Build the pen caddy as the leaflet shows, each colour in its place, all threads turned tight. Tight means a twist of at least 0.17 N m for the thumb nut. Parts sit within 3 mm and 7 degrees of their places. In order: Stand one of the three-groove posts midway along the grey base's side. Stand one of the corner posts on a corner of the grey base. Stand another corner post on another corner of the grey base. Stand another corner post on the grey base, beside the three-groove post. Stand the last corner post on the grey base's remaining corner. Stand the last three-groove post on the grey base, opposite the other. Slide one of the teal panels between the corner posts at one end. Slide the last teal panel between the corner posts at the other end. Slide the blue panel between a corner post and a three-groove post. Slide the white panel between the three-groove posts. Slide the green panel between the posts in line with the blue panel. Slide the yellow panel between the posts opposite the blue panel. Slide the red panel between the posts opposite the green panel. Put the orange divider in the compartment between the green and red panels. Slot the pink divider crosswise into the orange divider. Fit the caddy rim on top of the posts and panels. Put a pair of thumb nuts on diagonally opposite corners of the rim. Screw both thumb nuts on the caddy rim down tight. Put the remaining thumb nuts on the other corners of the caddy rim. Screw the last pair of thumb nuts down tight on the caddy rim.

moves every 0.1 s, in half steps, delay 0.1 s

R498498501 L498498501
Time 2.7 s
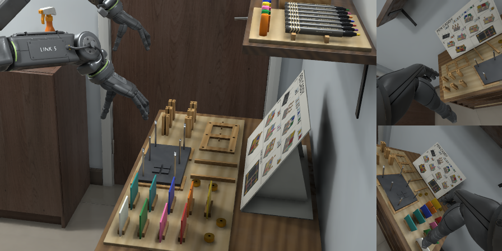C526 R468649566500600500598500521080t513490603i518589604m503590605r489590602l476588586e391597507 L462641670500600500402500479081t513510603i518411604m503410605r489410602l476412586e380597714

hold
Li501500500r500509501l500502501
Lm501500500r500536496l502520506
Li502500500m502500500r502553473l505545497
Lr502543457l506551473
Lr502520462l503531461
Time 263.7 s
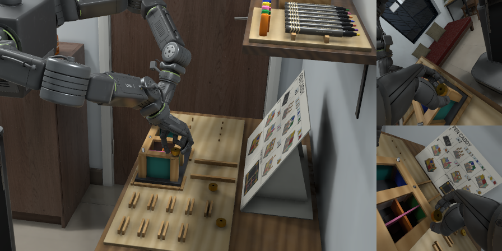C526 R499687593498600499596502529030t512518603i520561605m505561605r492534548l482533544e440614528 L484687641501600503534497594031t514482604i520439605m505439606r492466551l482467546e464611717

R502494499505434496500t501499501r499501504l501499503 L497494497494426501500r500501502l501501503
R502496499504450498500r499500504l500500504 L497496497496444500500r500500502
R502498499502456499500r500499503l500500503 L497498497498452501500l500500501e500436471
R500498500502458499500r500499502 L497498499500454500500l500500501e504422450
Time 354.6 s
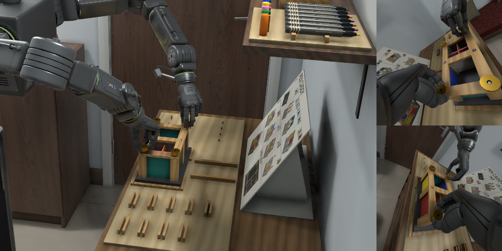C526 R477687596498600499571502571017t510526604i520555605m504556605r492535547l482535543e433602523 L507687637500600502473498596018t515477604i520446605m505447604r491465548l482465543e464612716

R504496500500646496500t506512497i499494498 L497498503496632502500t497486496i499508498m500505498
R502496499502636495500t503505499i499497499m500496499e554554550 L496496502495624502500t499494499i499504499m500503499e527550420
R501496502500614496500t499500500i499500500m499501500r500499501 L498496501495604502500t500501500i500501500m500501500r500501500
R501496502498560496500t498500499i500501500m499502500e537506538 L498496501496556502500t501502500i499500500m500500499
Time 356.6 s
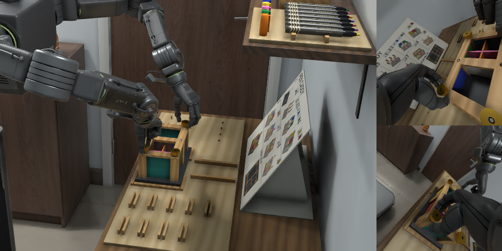C526 R478687596500600498505502600032t512517605i520561605m505561605r492534555l482532549e435608523 L506687637498600502418497557031t513483604i520439605m505439605r492467555l482467548e464616718

R497498503505360502500t501506500i500496500m500496500 L502498499498370496500t500495500i500504500m500504500r500500501e535496416
R497498503505384502500 L500498500500392496500e531484413
R496498502503434501500t500505500i500496500m500496500 L498498501502438495500i500505500m500504500
R496500502500494500500t500504500i500496500m500496500 L496498502503494497500t500501500i500502500
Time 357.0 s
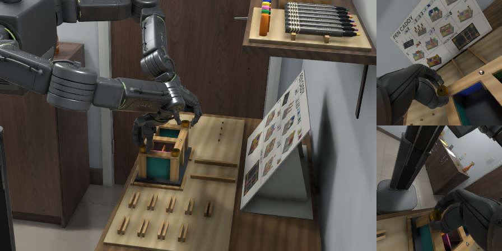C526 R478687596500600500437500578023t513522605i520557605m505558605r492534555l482532549e443618531 L507687637499600499400499492025t513480604i520442605m505442605r492467556l482467550e468617707

R496500502497554499500t500502499i499500500m500499500e477494469 L498498501502550499500t500496499r500499499l500500499
R498500501497602499500t500509498i499498500m500497499r500500499l500501499 L498498501500596500500t501489498i499503499m500503499r500500498l500500498
R498500501500632500500t501515495i499495498m500495497r500500497l500500498e442460434 L496500502500624500500t501483495i499506498m500506497r500500497e472478565
R498498501502644499500t502516495i499493498m500493497 L497500503500636500500t501484495i499506498l501500498
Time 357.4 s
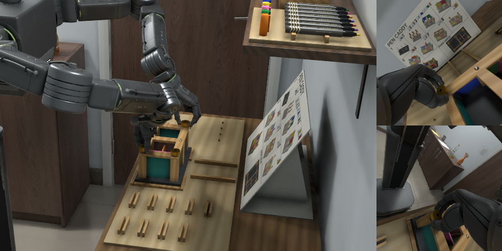C526 R478687596500600498463502593020t512524604i520556605m505556605r492534555l482533549e441617529 L506687637499600501402499520020t514478604i520445605m505445604r492466554l482467549e468615709

R498498501504630498500t503517495i499491498m500492498l501500498 L499498503498622501500t500484495i499508498m500507498r500500498l501500498
R497496503504598498500t503516495r500500498l501501498e488418503 L501496502497592499500r500500498
R497496503504568500500m499493498r500500498 L503496501495562498500t499487497m500509498r500500498l500500498
R499496503504550500500r500500498l500500498 L503496501497546497500t499486496r500500498l500500498
